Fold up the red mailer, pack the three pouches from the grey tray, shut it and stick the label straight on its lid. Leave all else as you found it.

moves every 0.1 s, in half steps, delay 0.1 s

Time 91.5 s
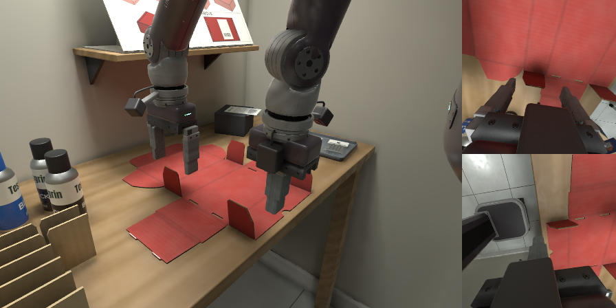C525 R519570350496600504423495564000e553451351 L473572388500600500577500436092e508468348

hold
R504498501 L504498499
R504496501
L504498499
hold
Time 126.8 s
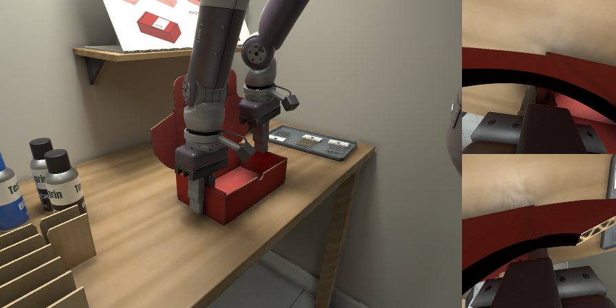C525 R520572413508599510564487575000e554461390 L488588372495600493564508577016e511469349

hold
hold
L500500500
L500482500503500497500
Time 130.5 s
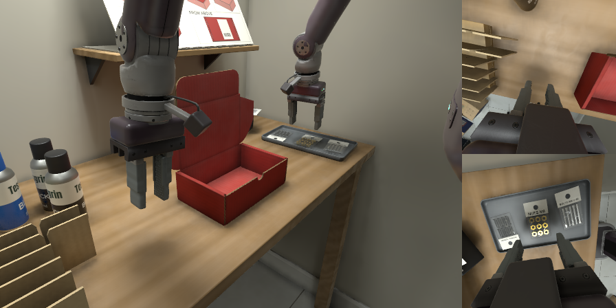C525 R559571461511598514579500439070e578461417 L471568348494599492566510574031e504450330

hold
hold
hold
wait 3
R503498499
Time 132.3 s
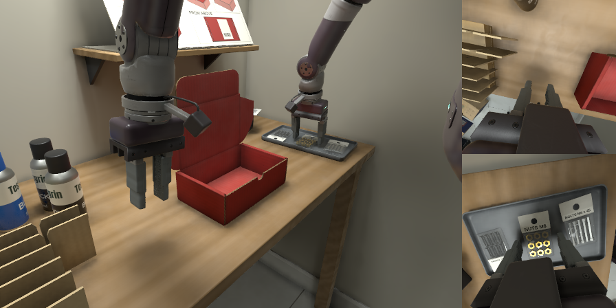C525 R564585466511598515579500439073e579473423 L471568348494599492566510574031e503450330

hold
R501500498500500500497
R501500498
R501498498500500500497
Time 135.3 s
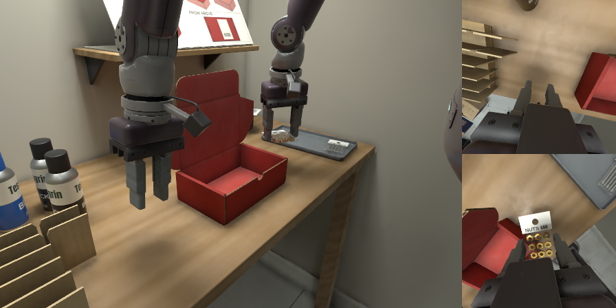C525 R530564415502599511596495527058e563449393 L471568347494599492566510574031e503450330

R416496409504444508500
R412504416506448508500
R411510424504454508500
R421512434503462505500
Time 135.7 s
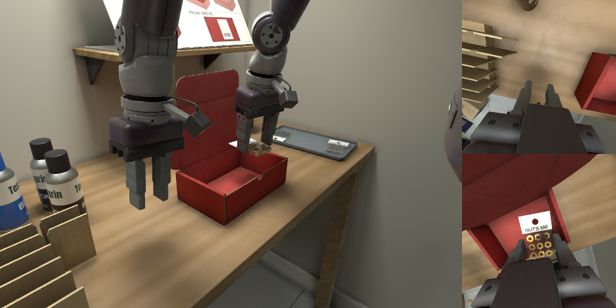C525 R512564397492599513579498562058e557450379 L471568347494599492566510574031e503450330

R432512444503472503500
R451510458501482503500
R466506474499490502500
R484502486499494502500
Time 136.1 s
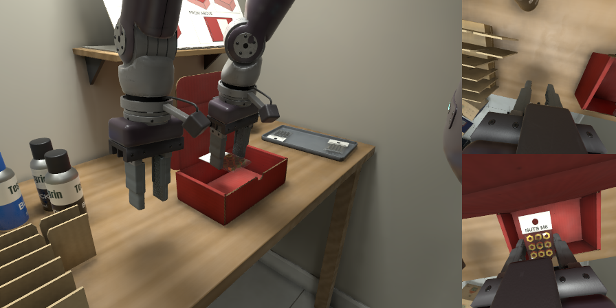C525 R499566386489599513566497575058e551457371 L471568347494600492566510574031e503450330

hold
hold
R502496501499500502500
hold
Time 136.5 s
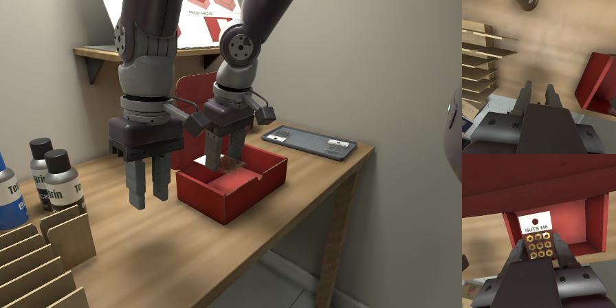C525 R498567385488598513565498576058e550458370 L471568347494600492566510574031e503450330

R502500501
R503520499
R503540499
R504554499
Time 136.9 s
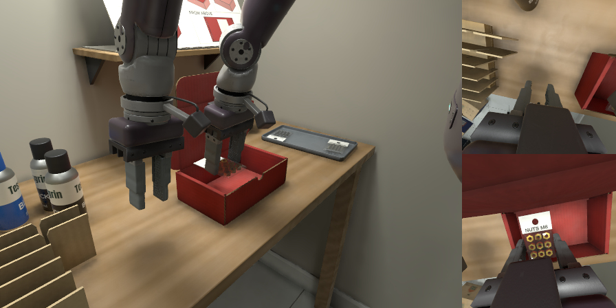C525 R498570385488598513565498576058e550459371 L471568347494600492566510574031e503450330

R503560499
R504560499
R504552501
R504540501
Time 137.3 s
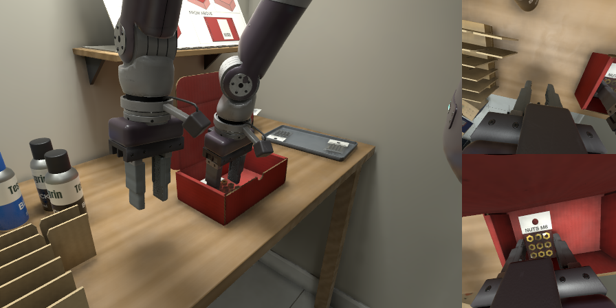C525 R498582385488598513565498576058e547470371 L471568347494600492566510574031e503450330

R504528499
R503514499
R504510499500502500512
hold
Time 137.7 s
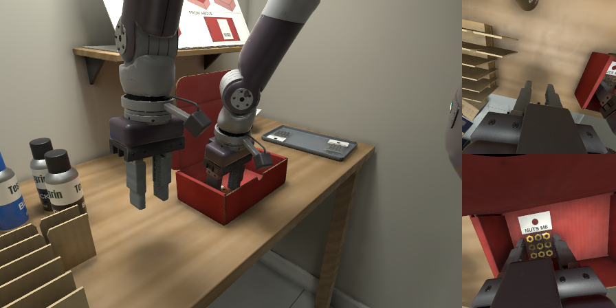C525 R497586385487598513565498576058e546475371 L471568347494599492566510574031e503450330

hold
hold
hold
hold
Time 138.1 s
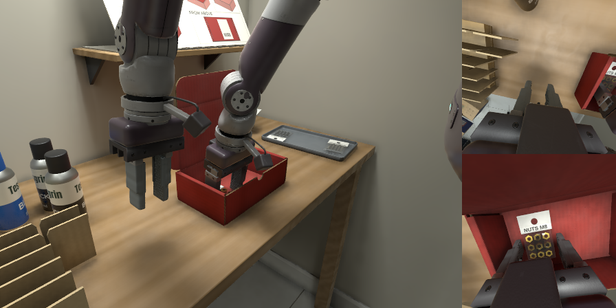C525 R498587385487598512566499576070e546475371 L471568347494599492566510574031e503450330

R502472501501500498500
R502440501496500499500
R513408506488500498500
R530396516478500495500
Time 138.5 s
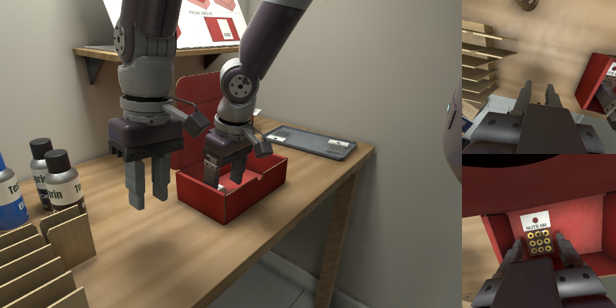C525 R498580385488599510565500576070e547470372 L471568347494600492566510574031e503450330

R556410535470500494500
R579436553464502494500
R593460564464502494500
R597474570466502493500
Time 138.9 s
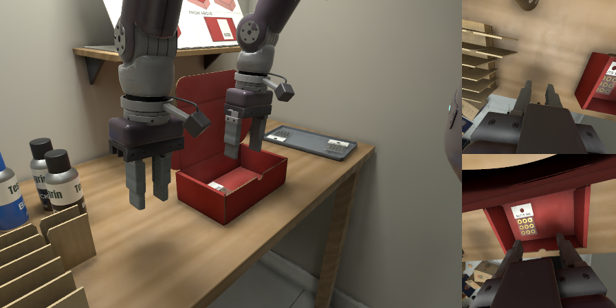C525 R511563394491599489566514574070e555454382 L471568347494600492566510574031e503450330

R598482572475504494500
R599488577484514492500
R600498579499534485500
R600504579511554478500
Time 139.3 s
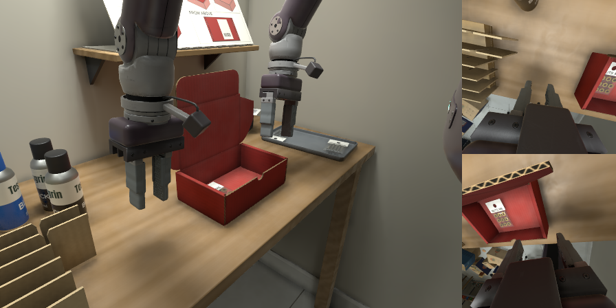C525 R531561410494596474573522565070e566450399 L471568348494600492566510574031e503450330

R598512579523568476500
R595518577531576476500
R591520574535580482500
R590520572538580487500
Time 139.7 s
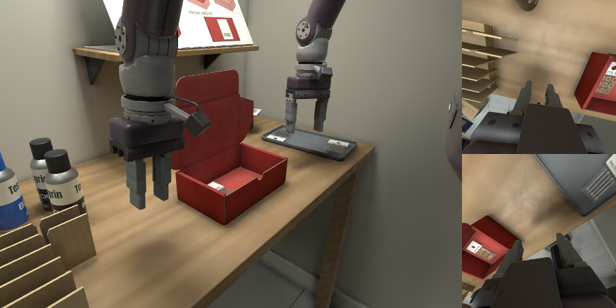C525 R551564427501600492597501523070e574447406 L471568347494599492566510574031e503450330

R590518572537578491500
R589520569531574495503
R581518562524562497500
R569514552515548499500
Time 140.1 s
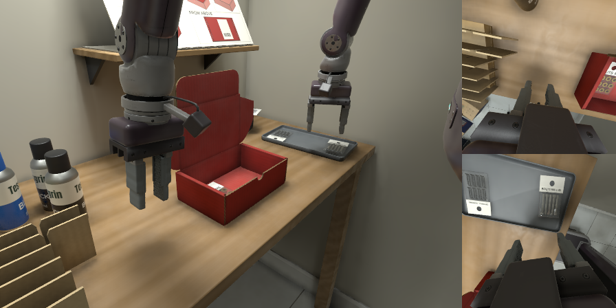C525 R569569442506599512595498468073e582449410 L471568348494599492566510574031e503450330

R551508538509532499500
R536506525504518499500
R519502513
R508500503503502499500
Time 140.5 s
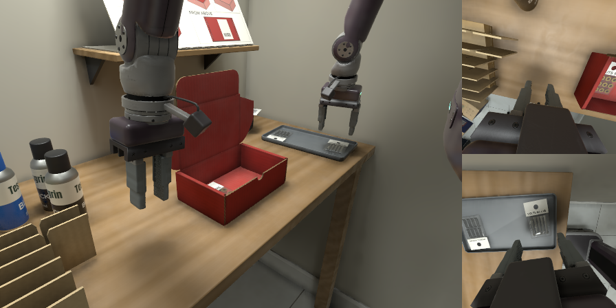C525 R579571450509598515586500450073e588452414 L471568348494599492566510574031e503450330

hold
hold
R510516514500500500497
R518536527
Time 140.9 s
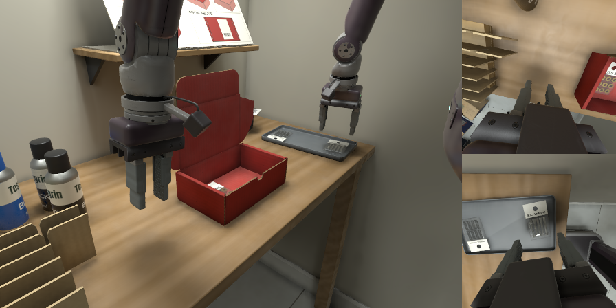C525 R579572450510598516586500449073e588453414 L471568348494599492566510574031e503450330

R522552530
R517556525
R511548512
R505534504
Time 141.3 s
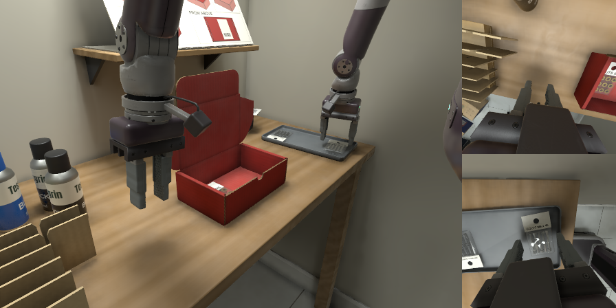C525 R583583456510598516586499449070e590462420 L471568348494599492566510574031e503450330

R502516501
R501510498
hold
hold
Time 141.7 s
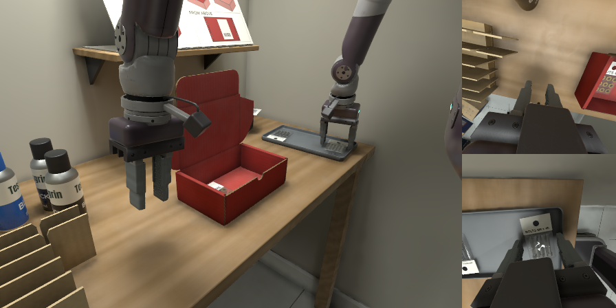C525 R583586456511598516586498449070e590466421 L471568347494599492566510574031e503450330

hold
hold
R501494496
hold
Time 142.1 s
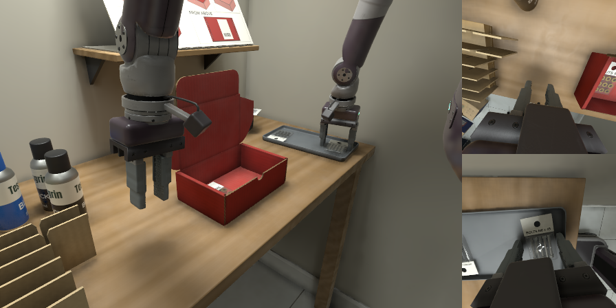C525 R583586456510598516586499449070e590467421 L471568348494599492566510574031e503450330

hold
R501498498
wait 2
R501498498500500500497
hold
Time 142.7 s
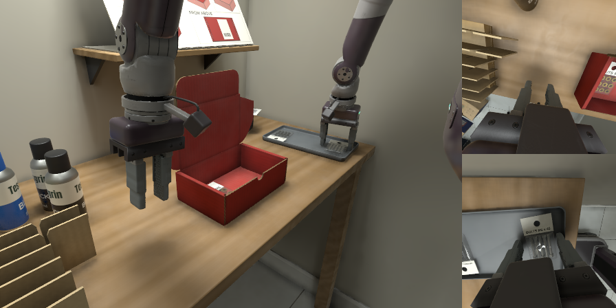C525 R583586456510598516586500449070e590466421 L471568348494599492566510574031e503450330

R501498498500500500497
hold
R501498498500500500497
hold
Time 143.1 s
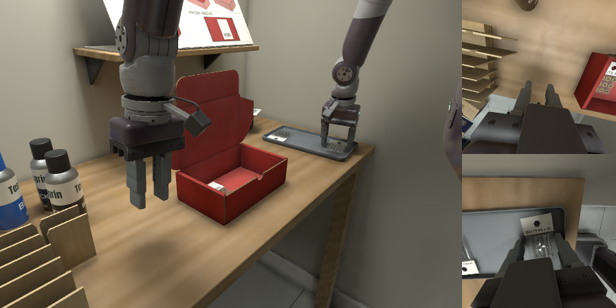C525 R583586456510598516586499449061e590466421 L471568348494599492566510574031e503450330

R503498499500500500497
hold
R501498498502500501497
hold
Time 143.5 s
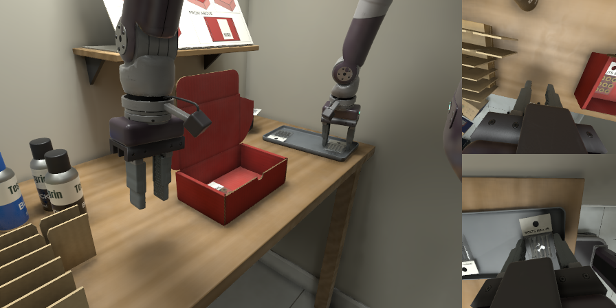C525 R583586456510598516586499449058e590466421 L471568348494599492566510574031e503450330

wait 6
R501502498
hold
hold
R502502501500500500496
R502502501500500500509
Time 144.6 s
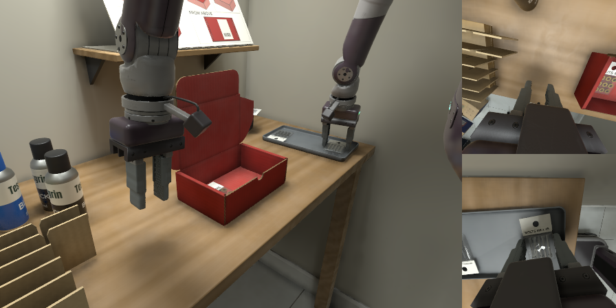C525 R583586456510598516586500449058e590466420 L471568348494599492566510574031e503450330

R501506498
R501510498
R501510498499500502509
hold
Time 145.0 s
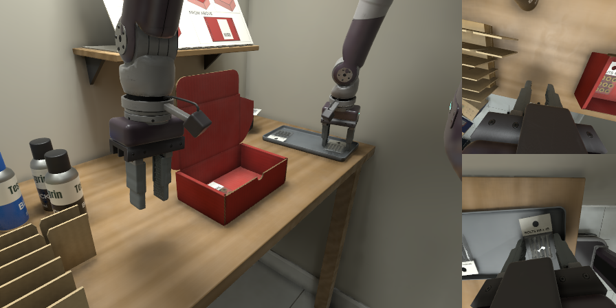C525 R583586456510598517586500449058e590467421 L471568347494599492566510574031e503450330

hold
hold
R502500501500500500507
hold
hold
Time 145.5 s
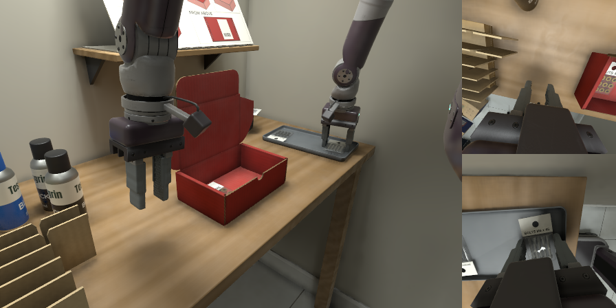C525 R583587456510598516586500449058e590468421 L471568348494599492566510574031e503450330

R499496497
R491476489
R478452478500498500500
R454442455499486497500
R432446438497472497500e452448459 Le501502498
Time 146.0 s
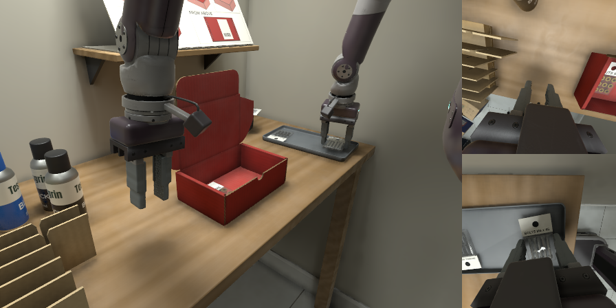C525 R581582454509598516586500450058e589463419 L471568348494599492566510574031e503450330

R416456428497458497500
R411466426495448496500
R409472426495440496500
R409472426494436498500
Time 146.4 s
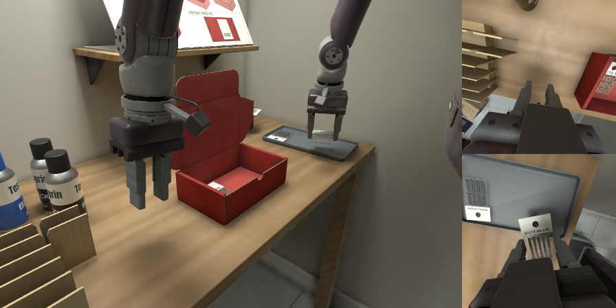C525 R564573440508598517597496476058e578454408 L471568347494599492566510574031e504450330

R407470425496434501500
R407470425495432503500
R404474426497432503500
R402482428498434506500
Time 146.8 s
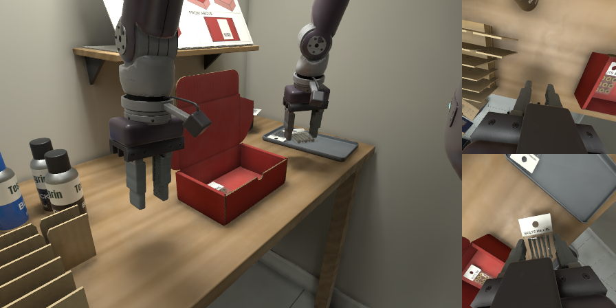C525 R544567425501599517597495524058e569448397 L471568347494599492566510574031e504450330

R402492428498440506500
R407500431499446504500e478506478 Le494498506
R417504439499456504500
R431506448499468502500
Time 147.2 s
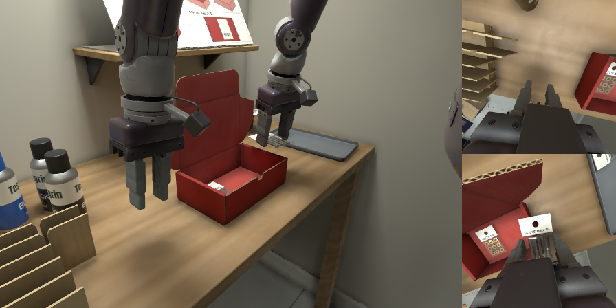C525 R524565410492599515578497563058e560448387 L471568347494599492566510574031e503450331

R450504460499480502500
R466502474499488502500
R484500486
R497498495499496502500
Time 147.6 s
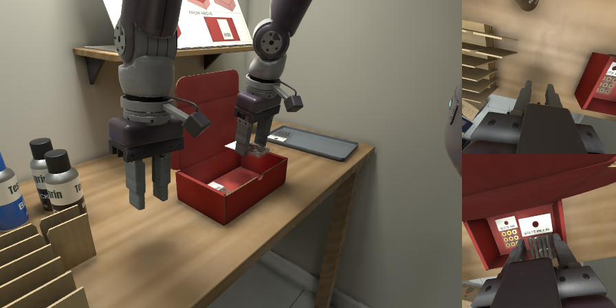C525 R512566401489599513566498575058e555452381 L471568347494599492566510574031e503449331

hold
R502498501
R502502501
R503520499
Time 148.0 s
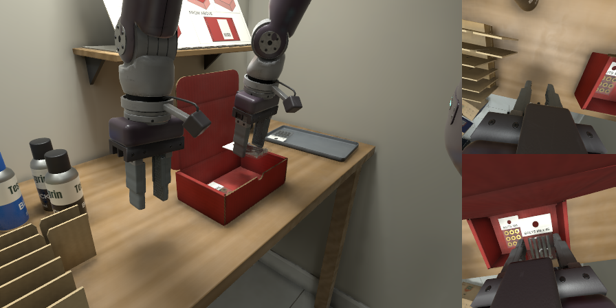C525 R511566400488598512565499576058e555452381 L471568347494599492566510574031e503449331

R503540499
R503556497
R503560499
R503558499
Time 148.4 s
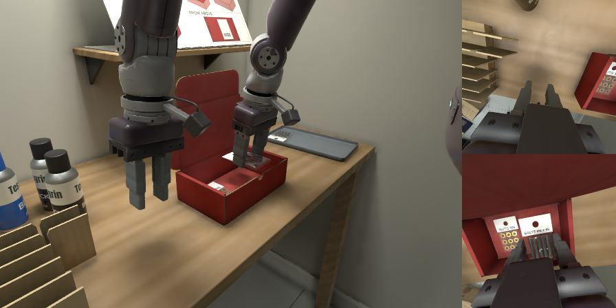C525 R511574400488599512565498576058e553458382 L471568347494599492566510574031e503449331

R504552499
R504540499
R504528499
R502514501
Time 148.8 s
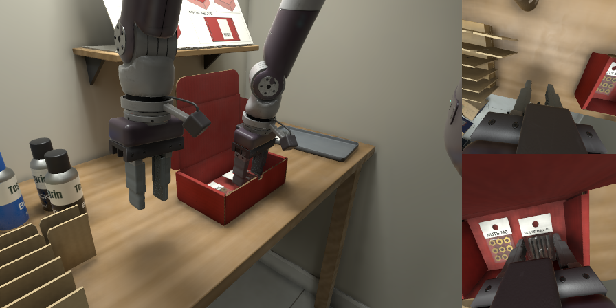C525 R512586400488599512565498576058e550469383 L471568347494599492566510574031e503449331

R503502499500500500513
R503500499
hold
hold
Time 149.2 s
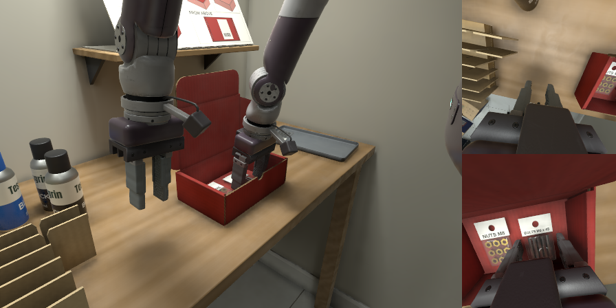C525 R512587400488599512565498576070e550470383 L471568347494599492566510574031e503449331

hold
hold
R502468501504504499500
R500436500508510496500
R501404498518520491500
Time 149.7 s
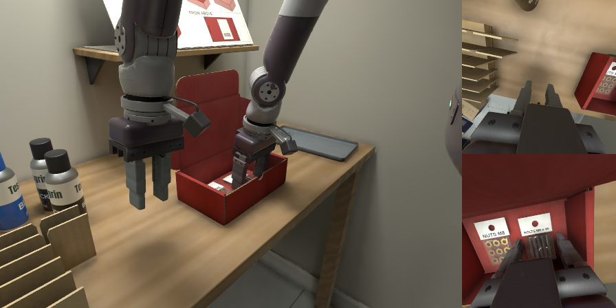C525 R512585400488598513566498575071e551468382 L471568348494599492566510574031e503449331

R505392497528528484500
R527404507542534480500 L503498499
R556432523551538479500
R584458546556542485500
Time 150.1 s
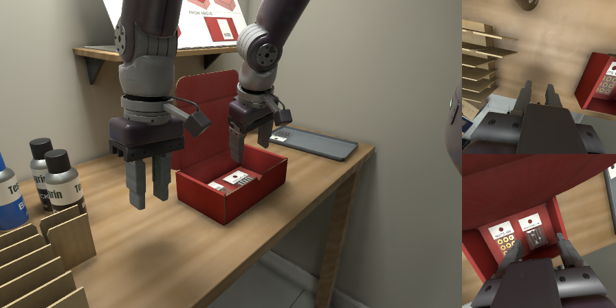C525 R514565400502594533577478560071e554456373 L471568347494599492566510574031e503449331

R604470568556544489500
R612478577551544498500
R609482578542544507500
R596490586527544520500
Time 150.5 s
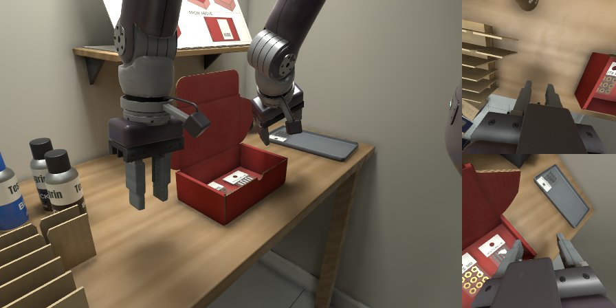C525 R533559413522576561588457521071e556457371 L471568347494600492566510574031e503450331

R576500595511544529500
R542514602494544536500
R514526610482544542500
R495532610471544543500
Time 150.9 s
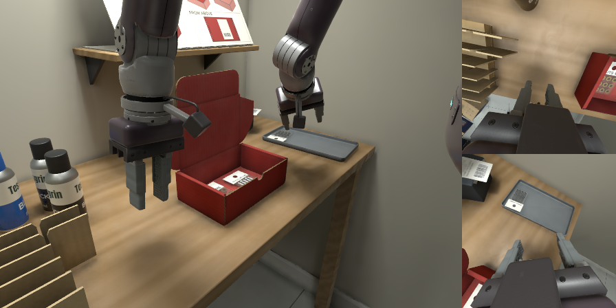C525 R548559433528575559596474487071e563456384 L471568347494600492566510574031e503449331

R483532610465544543500
R479530609464540539500
R480526605468536534500
R482522593475528523500
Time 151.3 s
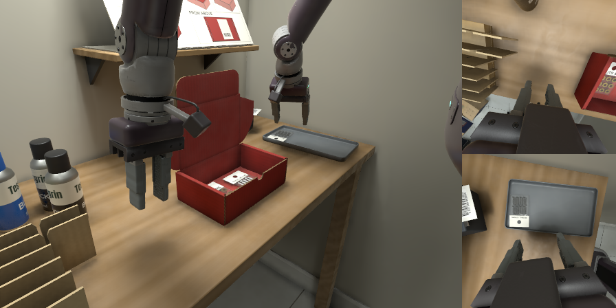C525 R545566456518593531592495460071e568461407 L471568348494599492566510574031e503449331

R485518577485520514500
R492512556493512508500
R496508537498508506500
R498504518501504503500
